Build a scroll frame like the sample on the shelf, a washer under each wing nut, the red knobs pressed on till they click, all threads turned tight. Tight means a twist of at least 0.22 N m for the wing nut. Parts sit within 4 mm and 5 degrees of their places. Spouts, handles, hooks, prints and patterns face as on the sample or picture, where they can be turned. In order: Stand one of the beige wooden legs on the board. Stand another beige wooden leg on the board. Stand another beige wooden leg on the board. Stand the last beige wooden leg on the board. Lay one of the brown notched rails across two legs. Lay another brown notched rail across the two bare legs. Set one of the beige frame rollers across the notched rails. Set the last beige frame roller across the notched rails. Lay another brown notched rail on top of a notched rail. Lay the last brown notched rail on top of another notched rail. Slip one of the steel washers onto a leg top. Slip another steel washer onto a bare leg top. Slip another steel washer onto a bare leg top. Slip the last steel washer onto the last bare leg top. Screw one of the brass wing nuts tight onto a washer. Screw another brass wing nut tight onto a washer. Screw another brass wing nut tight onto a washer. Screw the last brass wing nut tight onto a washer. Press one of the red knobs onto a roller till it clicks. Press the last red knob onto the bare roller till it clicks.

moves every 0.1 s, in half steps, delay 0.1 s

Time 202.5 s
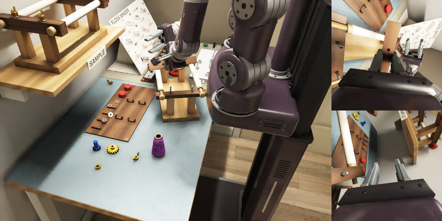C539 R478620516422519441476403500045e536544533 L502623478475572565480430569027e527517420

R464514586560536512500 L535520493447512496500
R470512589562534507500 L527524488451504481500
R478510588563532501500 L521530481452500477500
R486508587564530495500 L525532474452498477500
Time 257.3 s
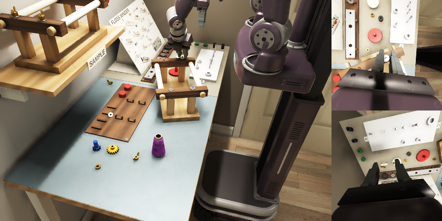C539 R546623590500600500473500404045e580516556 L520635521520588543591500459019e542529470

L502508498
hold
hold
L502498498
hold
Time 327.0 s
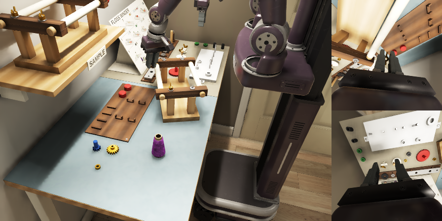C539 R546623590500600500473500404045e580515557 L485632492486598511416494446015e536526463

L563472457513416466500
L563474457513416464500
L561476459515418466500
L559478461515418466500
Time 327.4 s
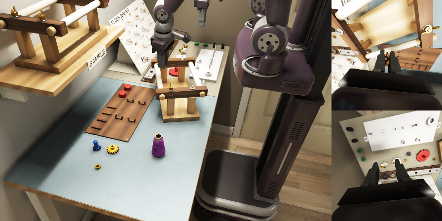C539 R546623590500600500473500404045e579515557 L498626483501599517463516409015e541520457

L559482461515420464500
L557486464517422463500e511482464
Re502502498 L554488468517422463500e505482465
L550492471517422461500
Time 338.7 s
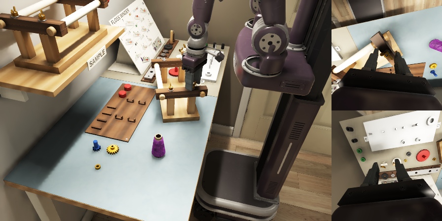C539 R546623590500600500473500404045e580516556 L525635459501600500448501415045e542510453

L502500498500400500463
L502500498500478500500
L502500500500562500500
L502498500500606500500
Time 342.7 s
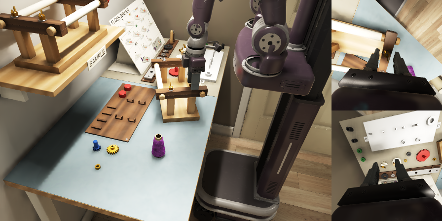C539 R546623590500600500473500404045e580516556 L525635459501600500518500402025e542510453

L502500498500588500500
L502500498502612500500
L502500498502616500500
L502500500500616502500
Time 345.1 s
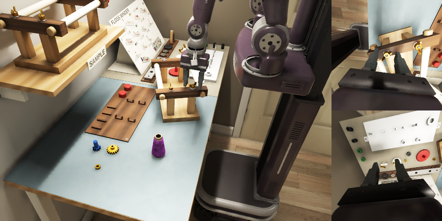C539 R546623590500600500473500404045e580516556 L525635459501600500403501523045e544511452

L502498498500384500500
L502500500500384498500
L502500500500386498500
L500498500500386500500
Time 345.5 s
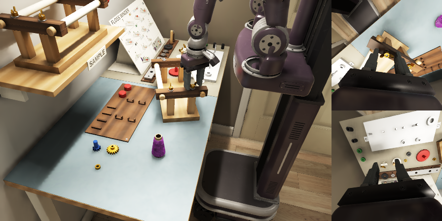C539 R546623590500600500473500404045e580516556 L525635459501600500418501443045e545511452

L502498498500386500500
L502498498500386500500
L502500500500400500463
L502500500500476500500
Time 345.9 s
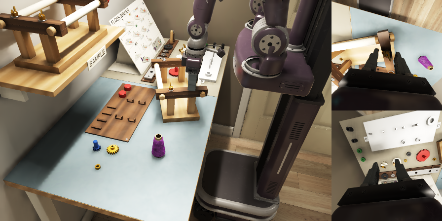C539 R546623590500600500473500404045e580516556 L525635459501600500486500401045e545511452

L502500500500562500500
L500498498500606500500
L500498500500616500500
L502498500502616500500
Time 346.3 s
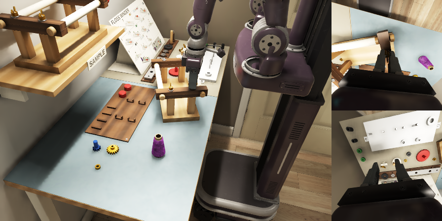C539 R546623590500600500473500404045e580516556 L525635459501600500465500406014e545511452

L502498500502614500500
L502498500502614502500
L502498500500614502500
L502498500500616502500
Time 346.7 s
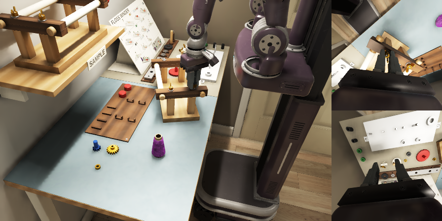C539 R546623590500600500473500404045e580516556 L525635459501600500407501463014e545511452

L502498500500614500500
L502498500500614500500
L502498500502616500500
L502498500502616500500
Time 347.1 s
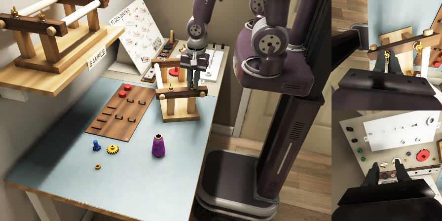C539 R546623590500600500473500404045e580516556 L525635459501600500410501543014e545511452

L502498500502614502500
L502498500500616502500
L502498498500600502500
L502498498500522500500
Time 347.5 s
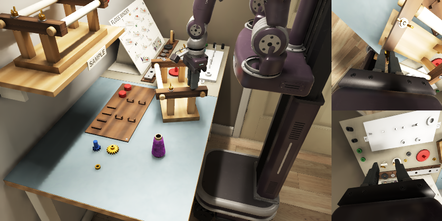C539 R546623590500600500473500404045e580516556 L525635459501600500472500596014e545511452

L502498500500438500531
L502498500500394500500
L502498500500386500500
L502498498500384500500
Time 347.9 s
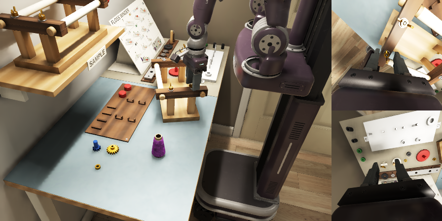C539 R546623590500600500473500404045e580516556 L525635459501600500452500588045e545511452

L502500498500386500500
L502500498500386500500
L502498500500386498500
L502498500500386498500
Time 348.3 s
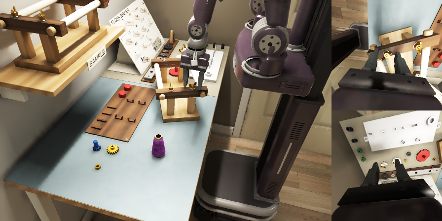C539 R546623590500600500473500404045e580516556 L525635459501600501403500523045e545511452

L502498500500386500500
L502500498498384500500
L500500498500386500500
L500500500500386500500
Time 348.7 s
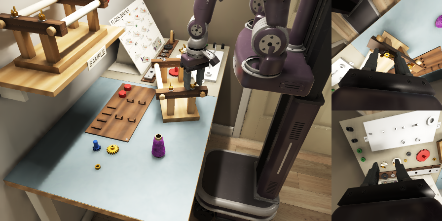C539 R546623590500600500473500404045e580516556 L525635459501600500418501443045e545511452

L502498500500386498500
L502498500500386498500
L502498498500394500500
L502498498500432500500
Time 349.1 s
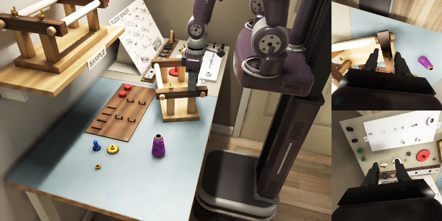C539 R546623590500600500473500404045e580516556 L525635459501600500487500401045e545511452

L502498500500474500500
hold
hold
L502500498500500500463
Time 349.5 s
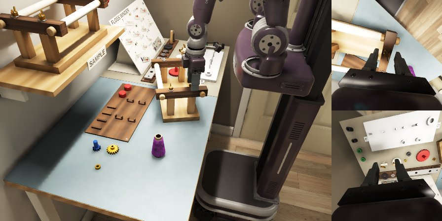C539 R546623590500600500473500404045e580516556 L525635459501600500517500401045e545511452

hold
hold
L502500500
L502500500500508502500
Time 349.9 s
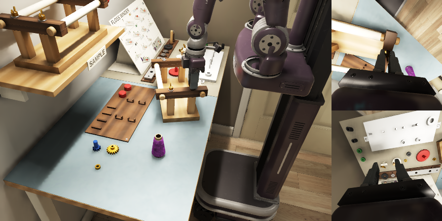C539 R546623590500600500473500404045e580516556 L525635459501600500517500402014e545511452

L502500500500546502500
L502500500500588500500
L502500500502610500500
L502500500502614500500
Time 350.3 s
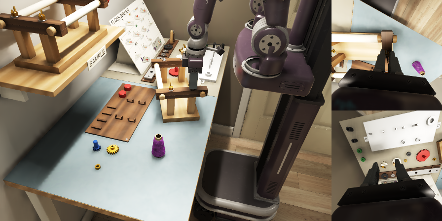C539 R546623590500600500473500404045e580516556 L525635459501600500485500401014e545511452

L502500500500614500500
L502500500500614500500
L502500500500614502500
L502500500502616502500
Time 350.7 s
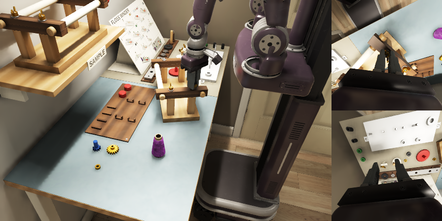C539 R546623590500600500473500404045e580516556 L525635459501600500417501444014e545511452

L502500500502616500500
L502500500500616500500
L502500500500614502500
L502500500502614502500
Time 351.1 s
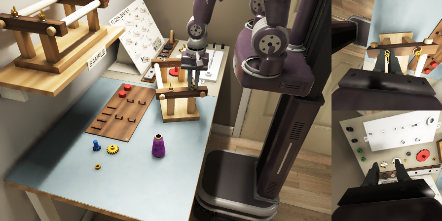C539 R546623590500600500473500404045e580516556 L525635459501600500403501524014e545511452

L502500500502616500500
L502500500500614500500
L502500500500616502500
L502498500502600502500
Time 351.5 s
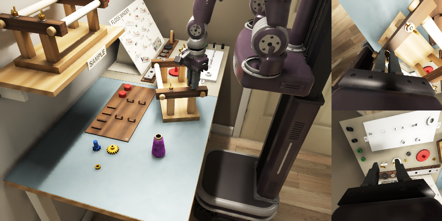C539 R546623590500600500473500404045e580516556 L525635459502600500452501588014e546511452

L502498500502522500500
L502498500500438500531
L502498500500394500500
L502498500500384500500
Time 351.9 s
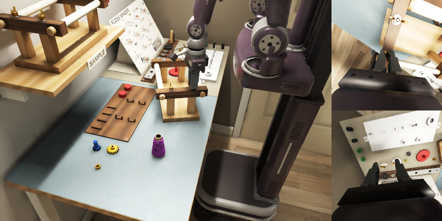C539 R546623590500600500473500404045e580516556 L525635459501600500471500596015e546511452

L500500498500384500500
L500500498500386500500
L500498500500386500500
L502498500500384500500
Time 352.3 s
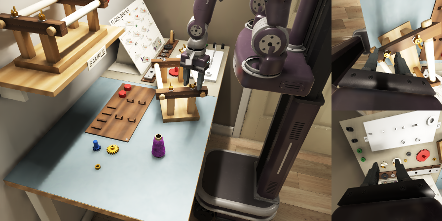C539 R546623590500600500473500404045e580516556 L525635459501600501409501542045e545511452

L502500500500384498500e490498503
L502500498500386498500
L502498498500386500500
L502498498500386500500
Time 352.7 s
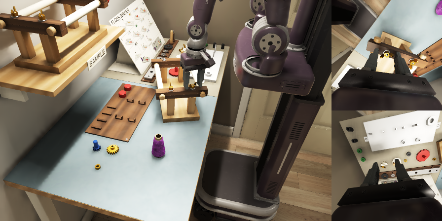C539 R546623590500600500473500404045e580515557 L525635459501600501408501461045e544511452

L502498500500386500500
L502500500500386498500
L502500500500386498500
L500498500500400500463
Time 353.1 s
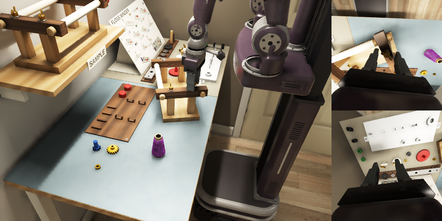C539 R546623590500600500473500404045e580515556 L525635459501600501467501406045e544511452

L502498498500478500500
L502498498500562500500
L502500500500606502500
L502500500500614502500
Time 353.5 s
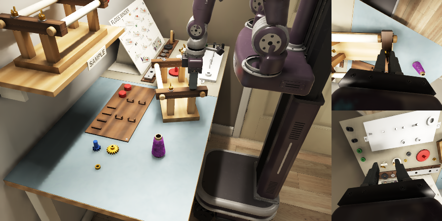C539 R546623590500600500473500404045e580515556 L525635459501600500486501401014e544511452

L502500500500616500500
L502500500500616500500
L502500500500616500500
L502500498500616500500
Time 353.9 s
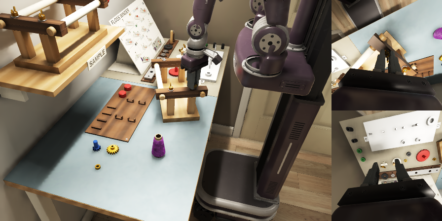C539 R546623590500600500473500404045e580515557 L525635459501600500417501444014e544511452

L502498498502616502500
L502498498502614502500
L502498500500614502500
L502498500500614502500
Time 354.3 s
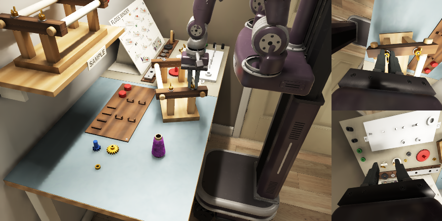C539 R546623590500600500473500404045e580515556 L525635459501600501403501524014e545511452

L502498500500614502500
L502498500500614500500
L502498500500616500500
L502498500502600502500
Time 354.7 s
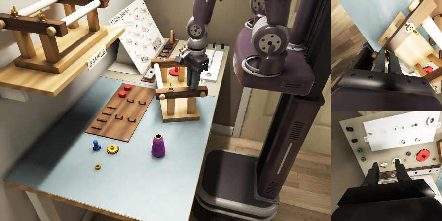C539 R546623590500600500473500404045e580515556 L525635459501600500452501588014e545511452

L502498500502522502500
L502498500500438500531
L502498500500394500500
L500498500500386500500
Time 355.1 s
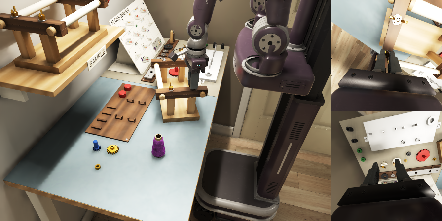C539 R546623590500600500473500404045e580515556 L525635459501600500470500595025e545511452

L500500498500384500500
L502500498500386500500
L502498498500386500500
L502498500500386500500
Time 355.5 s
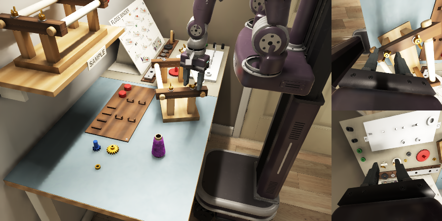C539 R546623590500600500473500404045e580515557 L525635459501600500409501542045e545511452

L502498500500384500500
L502500500500386498500
L502500498500384498500
L500500498500384500500
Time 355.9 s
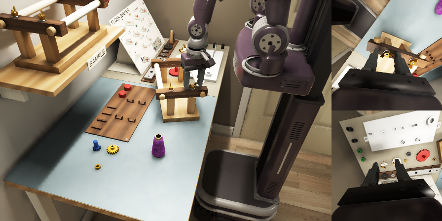C539 R546623590500600500473500404045e580515556 L525635459501600500408501461045e545511452

L502498500500386500500
L502498500500386500500
L502498500500386500500
L500498500500394500500
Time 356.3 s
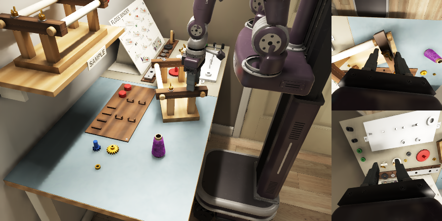C539 R546623590500600500473500404045e580515556 L525635459501600500467501406045e544511452

L500498498500430500500
L502500498
L502500500500496500500
hold
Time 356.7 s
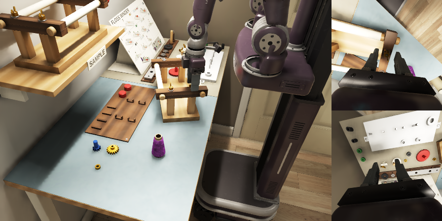C539 R546623590500600500473500404045e580515556 L525635459501600500518500402045e544511452

hold
L502498498500500500463
L502500498
hold
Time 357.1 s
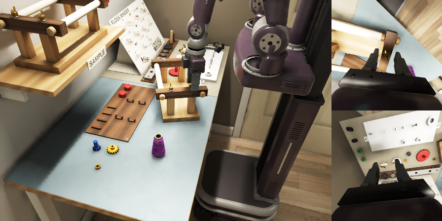C539 R546623590500600500473500404045e580515556 L525635459501600500518500402031e544511452

hold
L502500500500508500500
L502500500500548500500
L502500500500590500500
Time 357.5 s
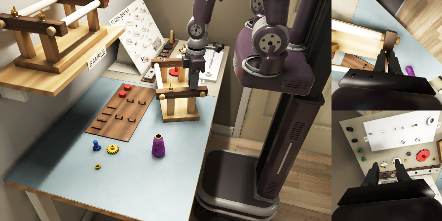C539 R546623590500600500473500404045e580515557 L525635459501600500516500401014e544511452

L502500500500610500500
L502500498502614500500
L502500498502614500500
L502500500500616502500
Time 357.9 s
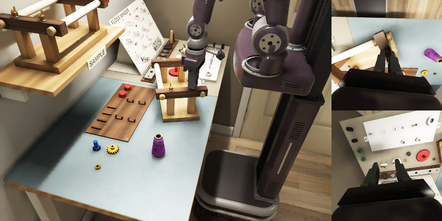C539 R546623590500600500473500404045e580515557 L525635459501600500447501415014e544511452

L502500500500616502500
L502500500502614500500
L502500500502614500500
L502500500500616502500
